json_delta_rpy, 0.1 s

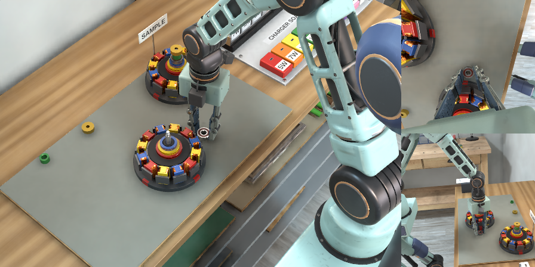R 452 -70 35, 0 0 -100, -95 -30 0, 30. Base. Camera -116 623 1106, 41 -49 -77, -77 -64 0

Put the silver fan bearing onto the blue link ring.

{"arm": {"position": {"x": 0.0, "y": 0.0, "z": 10.3}, "grip": 0.00}}
